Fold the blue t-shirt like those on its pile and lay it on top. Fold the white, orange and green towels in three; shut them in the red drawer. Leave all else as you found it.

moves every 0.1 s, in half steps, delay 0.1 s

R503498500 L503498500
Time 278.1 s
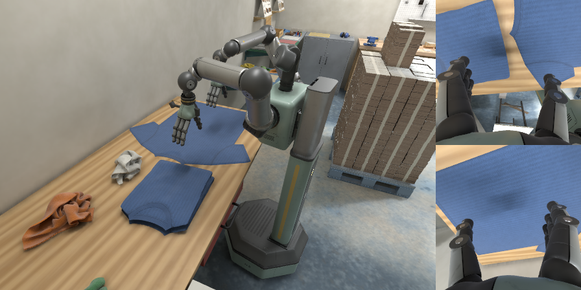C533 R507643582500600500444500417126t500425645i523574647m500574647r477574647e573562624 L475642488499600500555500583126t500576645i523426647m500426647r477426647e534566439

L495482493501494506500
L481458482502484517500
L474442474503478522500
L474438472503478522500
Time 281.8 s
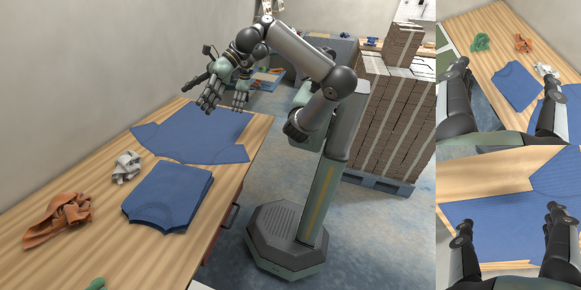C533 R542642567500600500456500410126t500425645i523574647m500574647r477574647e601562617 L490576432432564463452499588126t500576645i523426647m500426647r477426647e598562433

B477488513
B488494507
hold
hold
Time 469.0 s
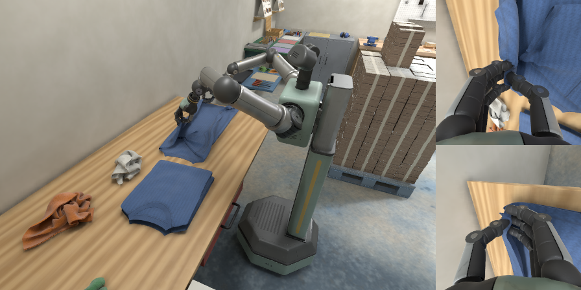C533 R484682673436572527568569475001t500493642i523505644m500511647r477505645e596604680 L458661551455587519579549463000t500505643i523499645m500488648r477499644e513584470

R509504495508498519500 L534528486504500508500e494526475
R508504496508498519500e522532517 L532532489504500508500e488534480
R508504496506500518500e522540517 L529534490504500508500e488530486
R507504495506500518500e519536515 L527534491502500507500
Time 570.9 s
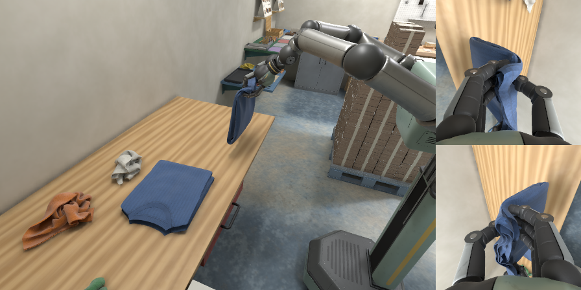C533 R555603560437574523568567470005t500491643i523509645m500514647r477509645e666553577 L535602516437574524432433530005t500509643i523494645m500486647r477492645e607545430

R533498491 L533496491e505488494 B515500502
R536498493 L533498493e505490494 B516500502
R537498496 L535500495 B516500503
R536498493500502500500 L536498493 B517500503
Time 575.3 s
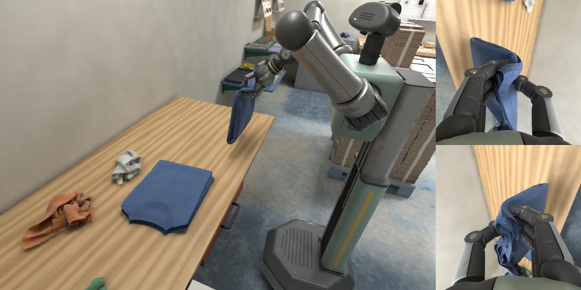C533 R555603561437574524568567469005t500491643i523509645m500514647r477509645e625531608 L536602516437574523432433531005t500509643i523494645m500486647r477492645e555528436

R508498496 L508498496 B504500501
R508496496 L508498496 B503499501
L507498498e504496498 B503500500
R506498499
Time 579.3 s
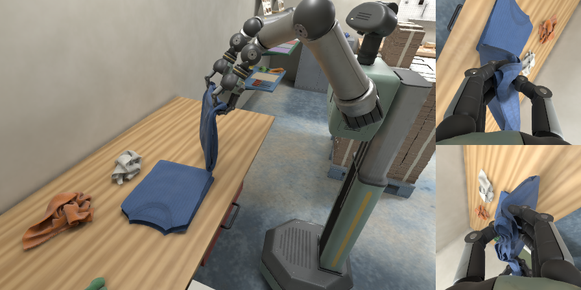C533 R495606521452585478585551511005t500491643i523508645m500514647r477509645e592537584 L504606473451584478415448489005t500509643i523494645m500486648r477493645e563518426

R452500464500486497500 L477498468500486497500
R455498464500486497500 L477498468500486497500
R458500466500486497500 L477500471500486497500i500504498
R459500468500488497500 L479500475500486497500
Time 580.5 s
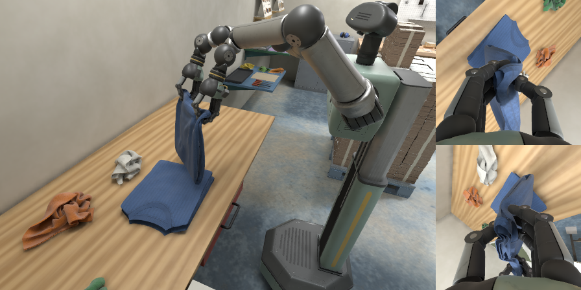C533 R469607501467588467583544534005t500491643i523508645m500514647r477509645e574553539 L489607457466588467417456466005t500509643i523494645m500486648r477493645e558523425

R503498500500498500500e497518488
Re497510498 L505496504500500500500
hold
hold
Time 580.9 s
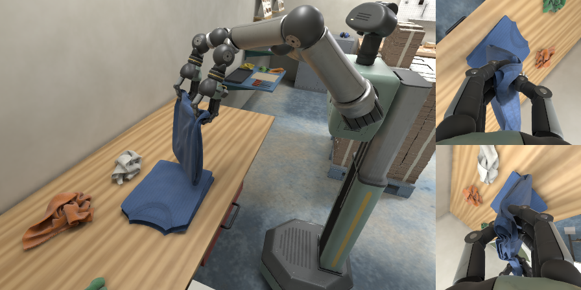C533 R468607500467588467583544535005t500491643i523508645m500514647r477509645e574556535 L489607456466588467417456465005t500509643i523494645m500486648r477493645e558524425

L503498500
R507498501
hold
hold
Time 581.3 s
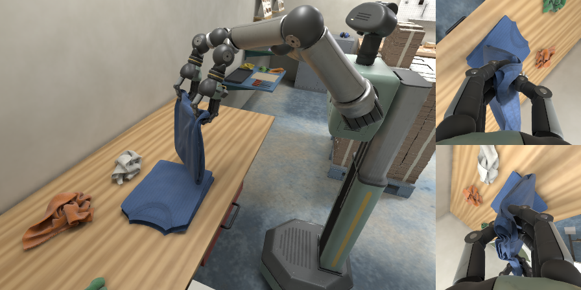C533 R468607500467588467583544535005t500491643i523508645m500514647r477509645e574556536 L488607456467588467417456465005t500509643i523494645m500486648r477493645e558524425

hold
hold
hold
hold
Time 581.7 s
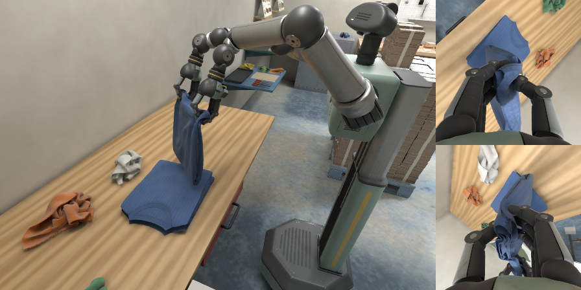C533 R468607500467588467583544535005t500491643i523508645m500514647r477509645e574556536 L489607456466588467417456465005t500509643i523494645m500486648r477493645e558524425

hold
hold
hold
hold
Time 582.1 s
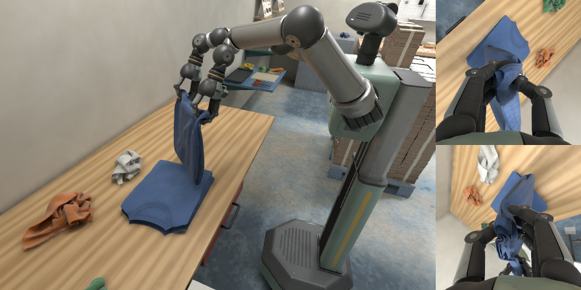C533 R468607500467588467583544535005t500491643i523508645m500514647r477509645e574556536 L488607456466588467417456465005t500509643i523494645m500486648r477493645e558524425

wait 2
R507498503
R508498506 L507498503 B501501501
R511498509 L508498506 B502501501
R514498508 L508498506 B502502501
R514498511500502500500 L508498509 B503502502
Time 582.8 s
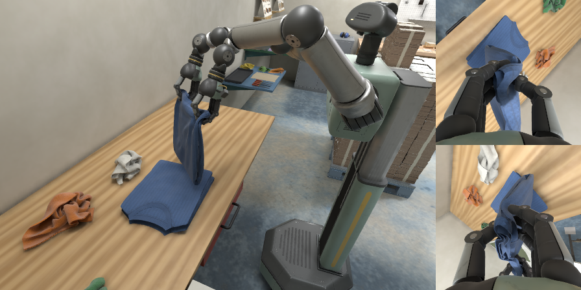C533 R468607500467588467583544535005t500491643i523508645m500514647r477509645e573555537 L489607456466588467417456465005t500509643i523494645m500486648r477493645e557523425

R516498512 L511496512500502500500 B504503503
R516498512 L514496511 B505503503
R517498517 L513498513 B505503503
R520500516500502500500 L514498514500502500500 B505504504
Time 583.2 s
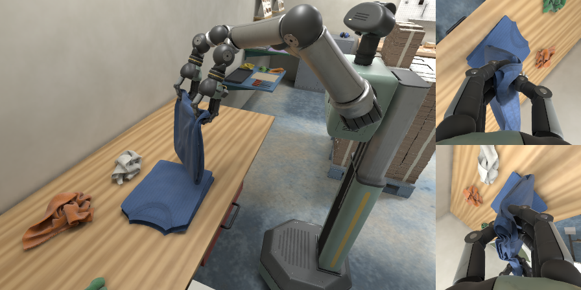C533 R468607500467588467583544535005t500491643i523508645m500514647r477509645e572551540 L489607456467588467417456465005t500509643i523494645m500486648r477493645e556523425

R522498520 L517498517 B506505505
R523496519500502500500 L517496517500502500500e503494515 B507505505
R523498519500502500500 L517498517 B507505505
R525500523 L519498521500502500500 B508505506
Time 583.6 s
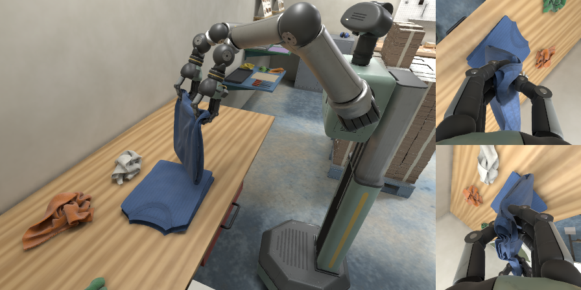C533 R468607500467588467583544535005t500491643i523508645m500514647r477509645e570546546 L489607456467588467417456465005t500509643i523494645m500486648r477493645e555522424

R526498526500502500500 L521498522 B509506506
R527496527 L522496523500502500500 B509507506
R527498527500502500500 L522498523500504500500 B509507506
R530498524500504500500e508498542 L525498523 B510507507
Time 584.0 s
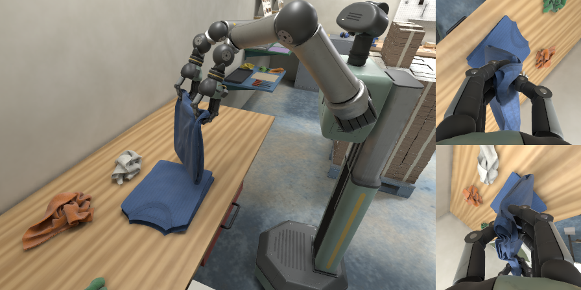C533 R468607501467588467583544535005t500491643i523508645m500514647r477509645e567543552 L489607457467588467417456465005t500509643i523494645m500486648r477493645e552521422

R530498527 L524496524500502500500 B511507508
R530498529500502500500 L524498527 B511508508
R532498531500504500500 L526500528500504500500 B511508508
R533498532 L527498527 B511508508
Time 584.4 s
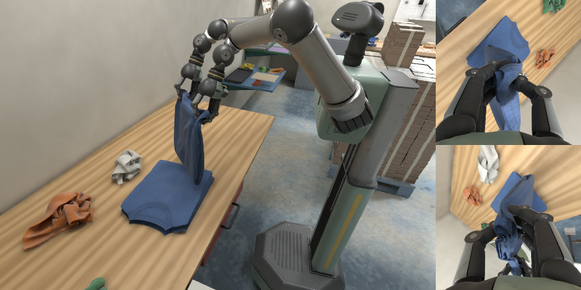C533 R468607500466588467583544535005t500491643i523508645m500514647r477509645e562541559 L489607457467588467417456465005t500509643i523494645m500486648r477493645e549520421

R535496530498502499500 L530496527500502500500 B512509509
R535496533500504500500 L530498529500504500500 B513509509
R535498533500504500500 L527500530500504500500 B513509509
R533500532500504500500 L527500530500504500500 B513509509
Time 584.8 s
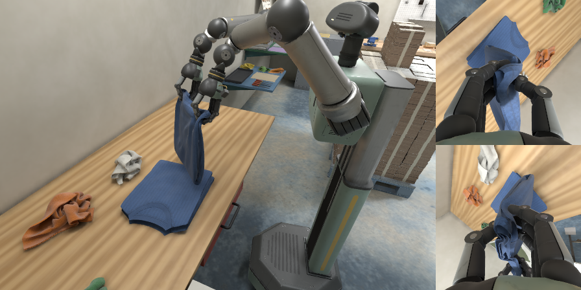C533 R468607500466588467583544535005t500491643i523508645m500514647r477509645e558539565 L489607457466588467417456465005t500509643i523494645m500486648r477493645e545519419

R537498534 L531498532500504500500e507494523 B513510509
R537496534500502500500 L532496531 B513510509
R537498534500504500500 L532498531500502500500 B513510510
R538498533500504500500 L532498531500504500500 B514510510
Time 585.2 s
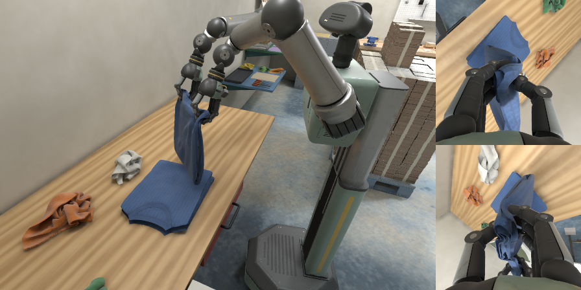C533 R468607500466588467583545535005t500491643i523508645m500514647r477509645e555538570 L489607457467588467417456465005t500509643i523494645m500486648r477493645e542518418

R537498534501504498500 L530498529501504498500 B514510510
R537498537501504498500 L529498531501504498500 B514510510
R537500534500504500500 L529500531500504500500 B514510510
R539498534 L533500532500504500500 B514510510
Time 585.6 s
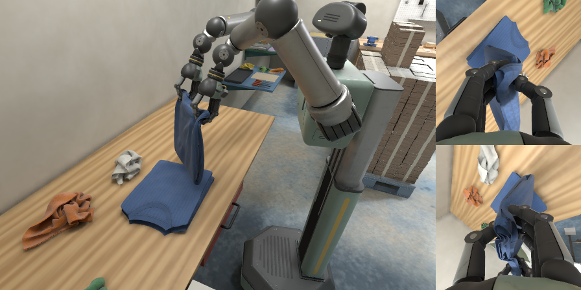C533 R468607500466588467583544534005t500491643i523508645m500514647r477509645e550538574 L488607456467588467417456465005t500509643i523494645m500486648r477493645e537517416

R537496534500502500500 L532498531500504500500 B514510510
R538496533500504500500 L530498529500504500500 B514510509
R538498533500504500500 L530498529500504500500 B514510509
R535500533501504498500e527500530 L530498529e509496527 B513510510
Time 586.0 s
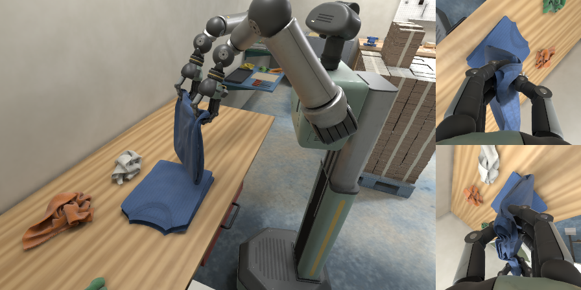C533 R468607500466588467583545534005t500491643i523508645m500514647r477509645e547538577 L488607457467588467417456466005t500509643i523494645m500486648r477493645e533516415

R535498533501504498500e529498528 L530498529500502500500 B513510510
R536496529500504500500 L532498528500504500500 B513509509
R535498530500504500500 L529498528500504500500 B513509509
R533500532 L527498527500504500500 B513509509
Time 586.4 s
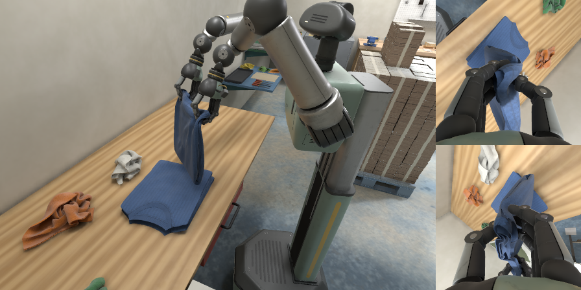C533 R468607500466588467583545534005t500491643i523508645m500514647r477509645e544539579 L489607456467588467417456465005t500509643i523494645m500486648r477493645e530515415

R533500532500502500500 L527498527 B513509509
R533498529500504500500 L527500524500504500500 B512509509
R533496526 L527500524 B511509509
R531496525501504498500 L528498522500502500500 B511508508
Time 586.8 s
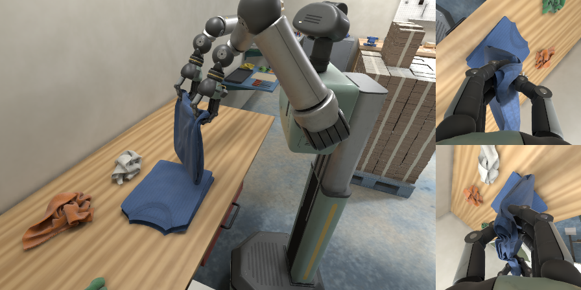C533 R468607500466588467583545534005t500491643i523508645m500514647r477509645e542541581 L488607456467588467417456466005t500509643i523494645m500486648r477493645e527515414

R530498524 L525498523503502500500 B511508507
R528498525500502500500 L522498523501504498500 B511507507
R527498524500502500500 L522500520500504500500 B510507507
R525498523500502500500 L521498519 B510507507
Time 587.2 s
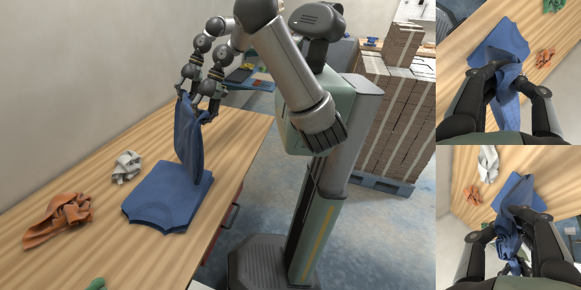C533 R468607500467588467583544535005t500491643i523508645m500514647r477509645e539543582 L488607456467588467417456466005t500509643i523494645m500486648r477493645e524515413

R525498520500504500500e523504516 L522498517500502500500 B509507507
R523496516 L520498516500502500500 B508506506
R523498516 L519498515500502500500 B508505506
R522498517500502500500 L520498516 B508505505
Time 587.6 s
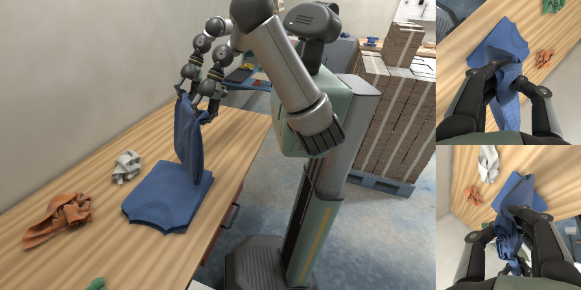C533 R468607500467588467583544534005t500491643i523508645m500514647r477509645e538545583 L488607456467588467417456465005t500509643i523494645m500486648r477493645e522515413

R517498517 L516500515500502500500e510498513 B507505505
R517498514 L514500511 B506505504
R517498511 L514498508502502501500 B506504504
R515496510502502501500 L512498507 B505503504
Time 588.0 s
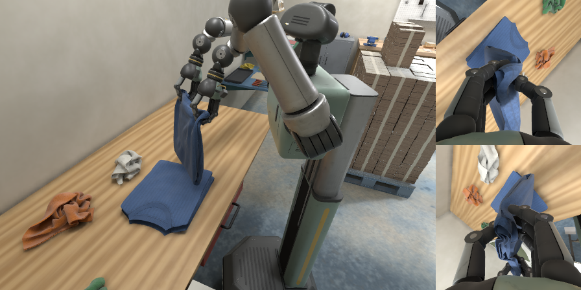C533 R468607500467588466583544535005t500491643i523508645m500514647r477509645e537547583 L488607456467588467417456465005t500509643i523494645m500486648r477493645e521514413

R514496508 L512498507 B504503503
R512498507 L512498507 B504503502
R511498506 L509498505500502500500 B503502502
R507498503500502500500 L506498502 B502502502
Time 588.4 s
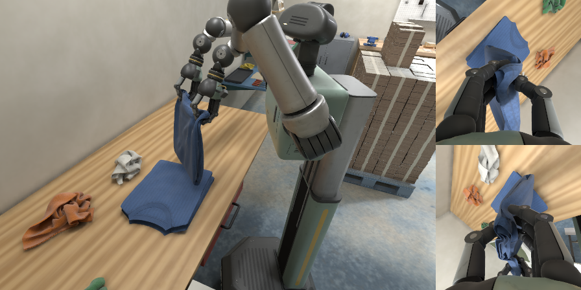C533 R468607500466588467582545535005t500491643i523508645m500514647r477509645e536549583 L488607456467588467417456465005t500509643i523494645m500486648r477493645e520514412

R506498502
L506498499 B501501501
hold
hold
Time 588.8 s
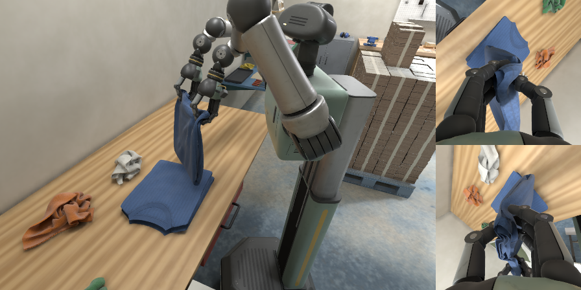C533 R468607500466588467583545534005t500491643i523508645m500514647r477509645e536550583 L488607456467588467417456465005t500509643i523494645m500486648r477493645e520514412

hold
hold
hold
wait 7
R500498497503496500500 L506498499503496500500
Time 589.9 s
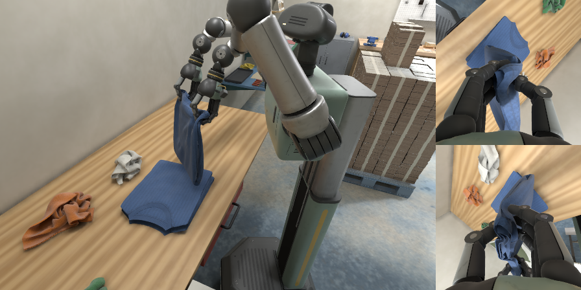C533 R468607500466588467583544534005t500491643i523508645m500514647r477509645e536550583 L488607456467588467417456465005t500509643i523494645m500486648r477493645e520514412

R494498498506490499500 L507500503506490499500e506496502
R488498496508488499500 L509500505508488499500e510494500
R488498496510488497500 L509500507511486499500e508494496
R488500496512486497500 L509500507511486499500e509492495
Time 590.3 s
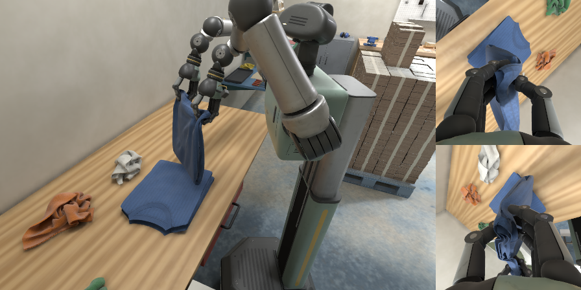C533 R466607500469590468581543541005t500491643i523508645m500514647r477509645e534548581 L489607457469590469419458459005t500509643i523494645m500486648r477493645e521513412

R487500494514484498500 L510498510511484499500e511490496
R485500496514482498500 L511500512514482498500e512492494
R484500495512482497500 L510500513515482497500e509492492
R482498493514482496500 L512500514514480496500e496500492
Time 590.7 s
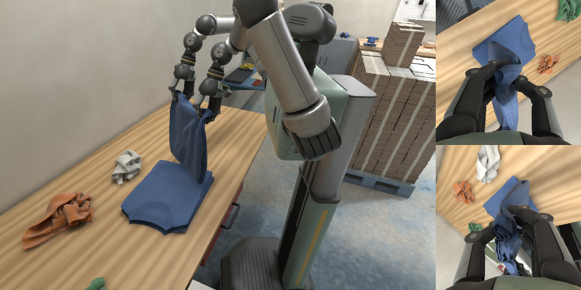C533 R463607499474593474576536554005t500491643i523508645m500514647r477508645e528543576 L491607460474593474425463446005t500508643i523495645m500486648r477493645e524511411

R483498492515480497500 L510500516514480496500e485508490
R482500491515478497500r500496499 L509500517515480497500
R482500491514478496500 L509500517517478495500
R483500492514478496500 L508500519515478494500
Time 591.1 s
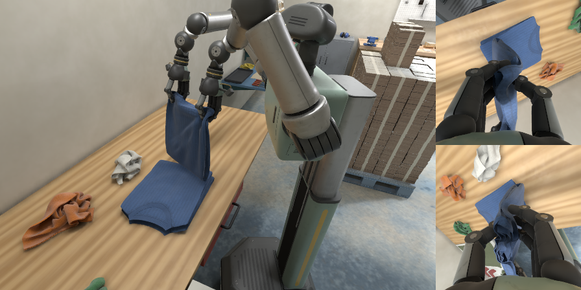C533 R458608498481596481567527569005t500492643i523508645m500514647r477508645e522537568 L493608464480596480433472431005t500508643i523495645m500486648r477493645e522512408

R485500490514478496500 L509500520512478494500
R485498490512478494500 L509500520512478494500
R488498490512478494500 L509500520512478494500
R489500488512480494500 L506500518512478494500
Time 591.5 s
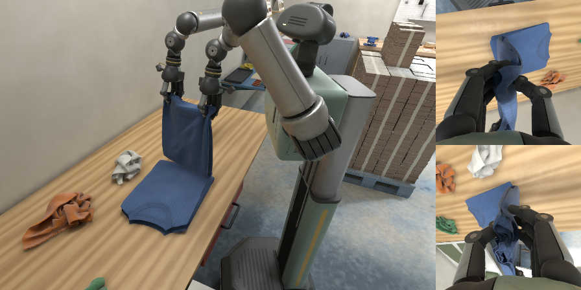C533 R454608497488598487555517582005t500492643i523508645m500514647r477507645e516533559 L494608469488598487445483419005t500508643i523495645m500486648r477493645e517515407

R489500488511480493500 L505500517511480493500
R489500488511482493500e484476446 L503500518511482493500
R490500490509484495500e492470445 L503500518509482495500
R493498489507484495500e492478453 L506500515508484493500
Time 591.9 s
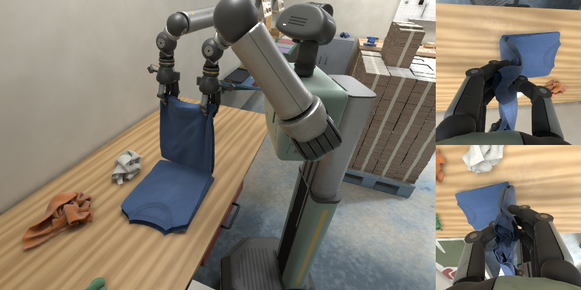C533 R452609495494600493544509589005t500492643i523508645m500514647r477507645e512529548 L495609473494600493456491411005t500508643i523495645m500486648r477493645e512519405

R495498491507486495500 L506500512507486495500
R496498492505488497500 L503500512507488495500
R497498495504490495500 L501498508505490497500
R498498496502494497500 L502498504m500512496
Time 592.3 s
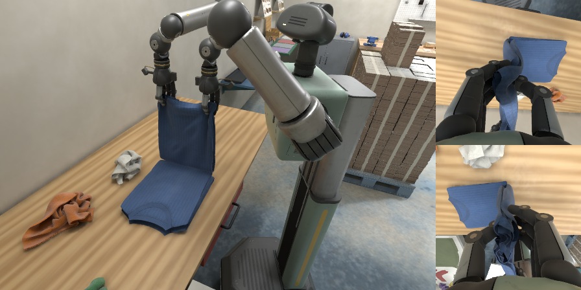C533 R449609493498600499532502595005t500492643i523508645m500514647r477507645e511526540 L495609478499600499467499405005t500508643i523495645m500486648r477493645e509521405

R502498497
hold
Lt500490496
hold
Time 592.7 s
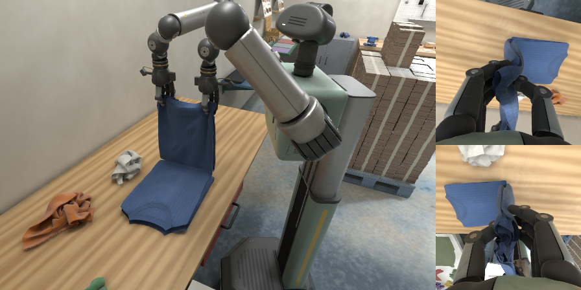C533 R449609493500600500530500595005t500492643i523508645m500514647r477507645e510525538 L495609479500600500470500405004t500508643i523495645m500486648r477493645e509522405

hold
R501498496 L501498496500498500500m500513495r500505498
R499498494 L502498494
hold
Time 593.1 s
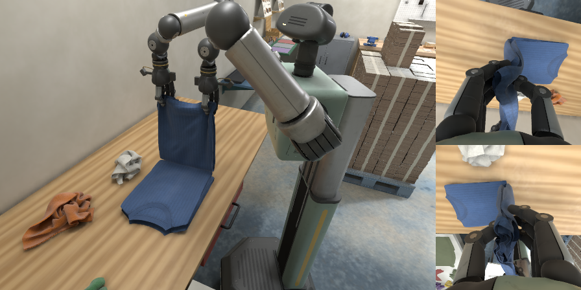C533 R449609493500600500530500595005t500492643i523508645m500514647r477507645e510525538 L495609478500600500470500405004t500508643i523495645m500486648r477493645e509522405

hold
hold
hold
hold
R498510496 L497512495
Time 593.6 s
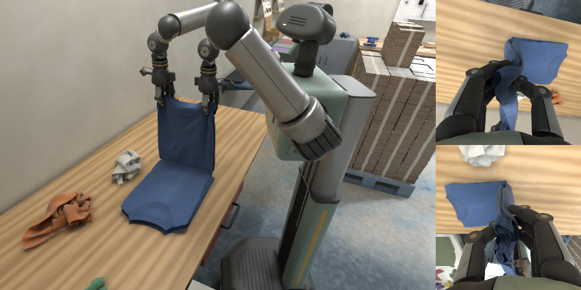C533 R449609493500600500530500595005t500492643i523508645m500514647r477507645e510525538 L495609478500600500470500405004t500508643i523495645m500486648r477493645e508522405

R492524494 L491524493500502500500
R491532495500502500500 L491530493
R497530495 L495532493
R499526489 L500528487503500500500e487510487
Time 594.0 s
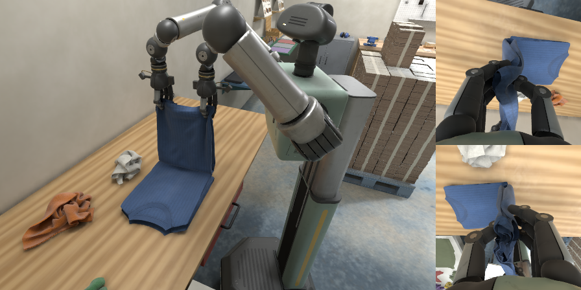C533 R447614492500600500531500595005t500492643i523508645m500514647r477507645e507528537 L493614477500600500469500405004t500508643i523495645m500486648r477493645e506524405

R498520480503500500500 L501520480
R497516472504500501500 L497516472504500501500
R493514467504500501500 L493516467506500499500
R492514465 L493514467
